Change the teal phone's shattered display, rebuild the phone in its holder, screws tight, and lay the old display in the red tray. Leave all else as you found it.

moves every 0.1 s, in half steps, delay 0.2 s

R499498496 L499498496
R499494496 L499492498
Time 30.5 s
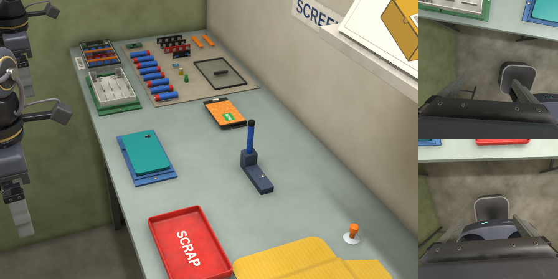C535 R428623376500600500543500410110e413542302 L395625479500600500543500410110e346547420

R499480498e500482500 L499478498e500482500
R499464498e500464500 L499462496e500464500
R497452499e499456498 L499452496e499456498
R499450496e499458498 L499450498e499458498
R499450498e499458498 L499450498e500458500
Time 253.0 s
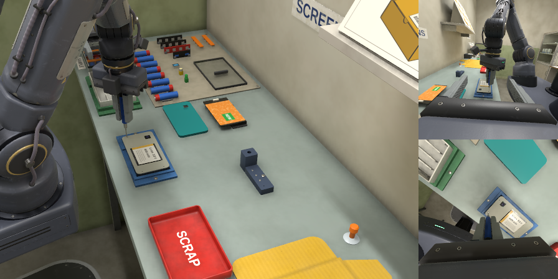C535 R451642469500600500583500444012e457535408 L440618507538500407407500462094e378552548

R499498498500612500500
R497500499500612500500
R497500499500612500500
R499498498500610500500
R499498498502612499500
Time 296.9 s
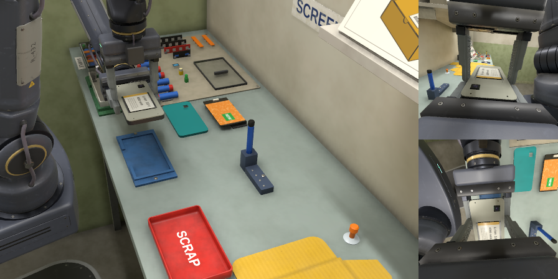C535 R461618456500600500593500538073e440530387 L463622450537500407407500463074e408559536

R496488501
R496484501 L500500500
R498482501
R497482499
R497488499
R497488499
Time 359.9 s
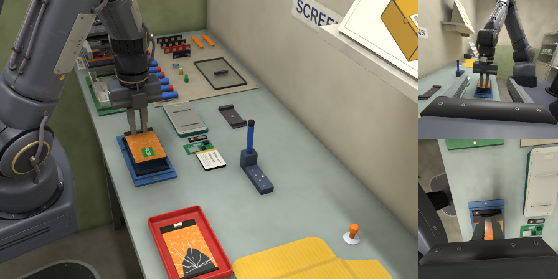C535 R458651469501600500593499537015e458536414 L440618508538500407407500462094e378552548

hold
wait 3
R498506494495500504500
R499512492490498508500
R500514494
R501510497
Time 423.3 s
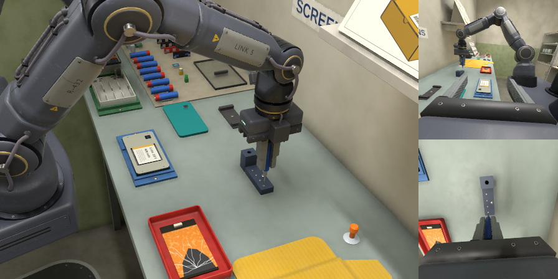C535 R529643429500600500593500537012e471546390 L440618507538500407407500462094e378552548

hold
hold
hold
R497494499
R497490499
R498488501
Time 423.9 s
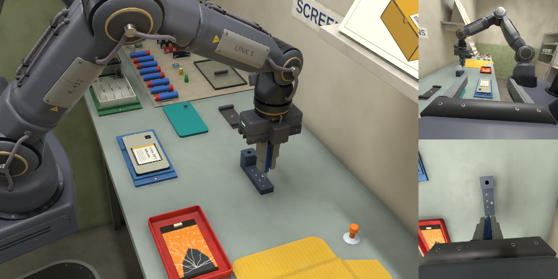C535 R528643428500600500593500537012e471546390 L440618507538500407407500462094e378552548

R498484501
R500484500
R499488498
hold
hold
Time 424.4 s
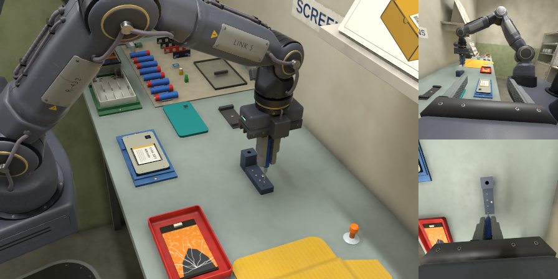C535 R529640428500600500593500537012e470545390 L440618507538500407407500462094e378552548

hold
hold
hold
hold
R479492506500484500500
R456484512500466500500
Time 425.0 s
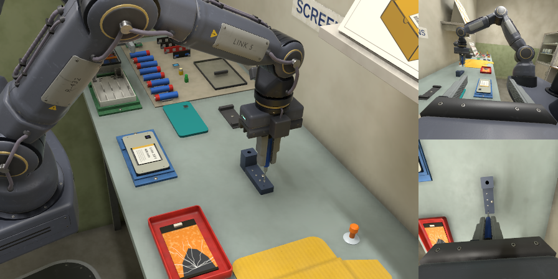C535 R528640428500600500593500537012e470545390 L440618507538500407407500462094e378552548

R430484518499446498500
R410490521500430500500
R397496526500420500500
R395498527500416500500
R391500528501412502500
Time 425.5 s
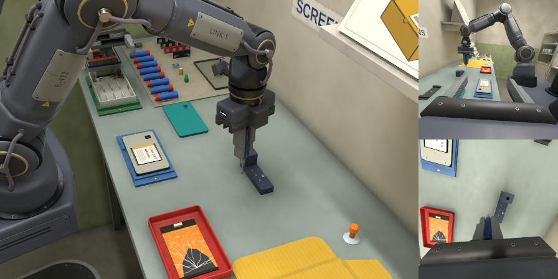C535 R511637433500600500566500575012e460539387 L440618507538500407407500462094e378552548

R391500528501414502500
R400504525500426500500
R412508522500440500500
R434510517501460502500
R455508511501478502500
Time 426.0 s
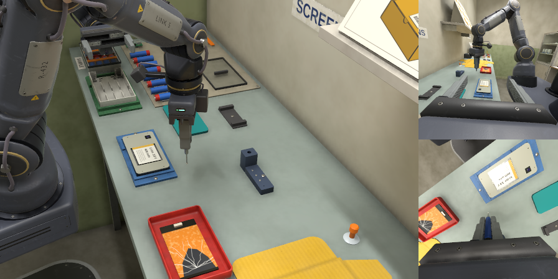C535 R483638440501600500495500600012e450534385 L440618507538500407407500462094e378552548

R481504505501492502500
R494502500
R499500498500500500500
R499498498
hold
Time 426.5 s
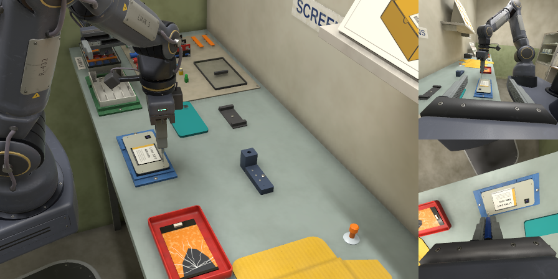C535 R475640443500600500479500598012e450534385 L440618507538500407407500462094e378552548

hold
hold
hold
hold
hold
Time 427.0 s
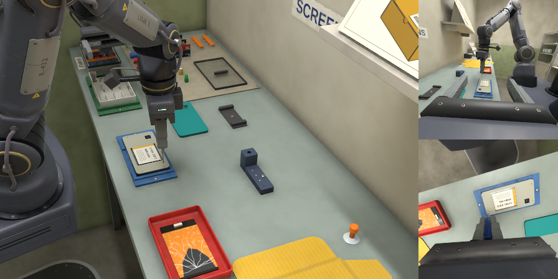C535 R475640443500600500479500598012e450534385 L440618507538500407407500462094e378552548

hold
R499502498
R499506498
R499506498
R499504498
hold
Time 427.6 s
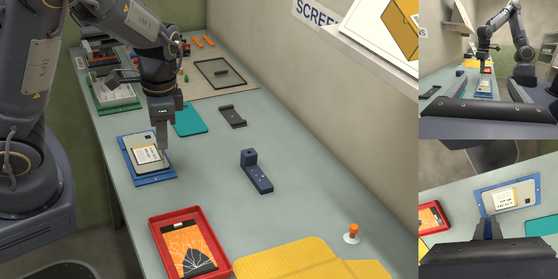C535 R475641443500600500479500598012e451534386 L440618507538500407407500462094e378552548

hold
hold
R497502499
hold
R499502498
R499502498500508500500
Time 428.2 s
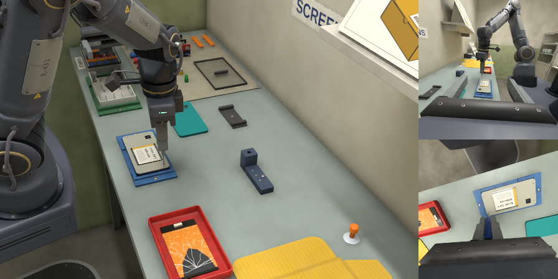C535 R475642442500600500480500598012e451534386 L440618507538500407407500462094e378552548

R499502498500550500500
R497502499500594500500
R497500499500612500500
R499500498500610500500
R499500498500566500500
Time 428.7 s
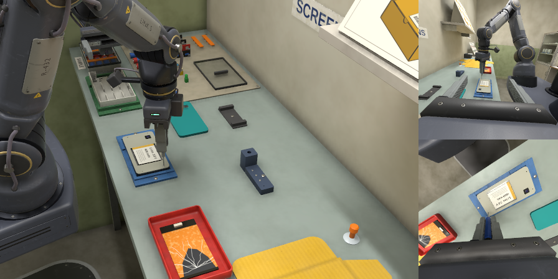C535 R475642443500600500527500596012e451534387 L440618507538500407407500462094e378552548

hold
hold
hold
R499500498500546500500
R500500500500594500500
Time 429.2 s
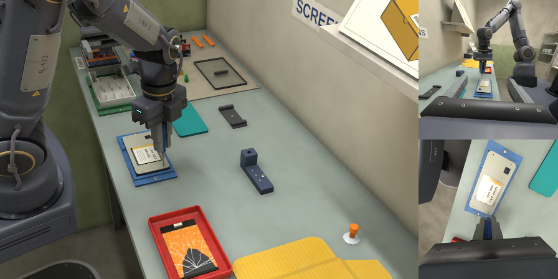C535 R475642442500600500563500578012e450533388 L440618508538500407407500462094e378552548

R498500501500610500500
R497500499500612500500
R499500498500610500500
R499502498500612500500
R499502498500614500500
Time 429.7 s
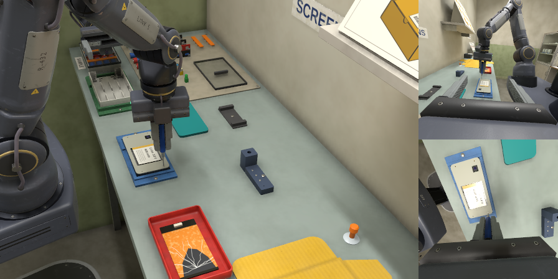C535 R475642443500600500600500501012e449532389 L440618507538500407407500462094e378552548

R499502498500612500500
R499502498500612500500
R499502498500610500500
R499502498500612500500
R499502498500612500500
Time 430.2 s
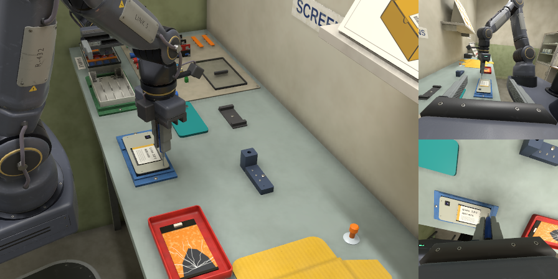C535 R475642443500600500549500413012e447531391 L440618507538500407407500462094e378552548

R497502499500612500500
R497502499502610499500
R497502499502610499500
R497502499502614499500e501502502
R499502498500612500500
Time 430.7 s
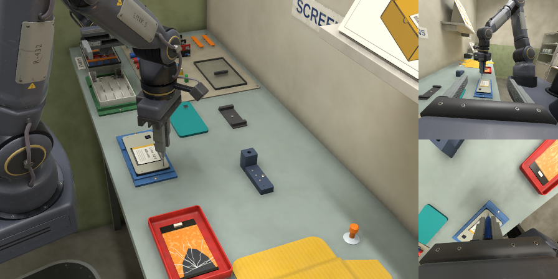C535 R475642442500600500448500414012e446531393 L440618507538500407407500462094e378552548

R499502498501604502500
R500502500500564500500
R498502501502520499500
R497502499502502499500
R499502498
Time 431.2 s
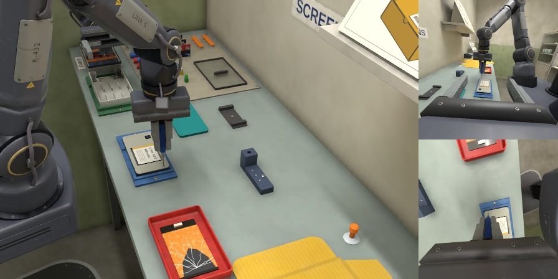C535 R475643442500600499402500479012e445531394 L440618507538500407407500462094e378552548

hold
R499498498
R499494498500492500500
R497494499500452500500
R498496501500410500500
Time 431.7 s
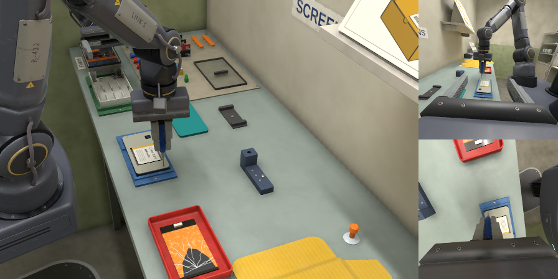C535 R475642442500600500402500479012e445530393 L440618508538500407407500462094e378552548

R499500498500392500500
R499500498500386500500
R499498498500388500500
R499498498500390500500
R500500500500388500500
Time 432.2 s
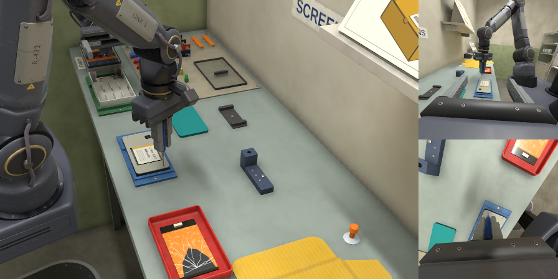C535 R475642442500600500454500411012e446531392 L440618507538500407407500462094e378552548

R498500501500386500500
R497498499500388500500
R497498499500386500500
R499498498500388500500
R499500498500386500500
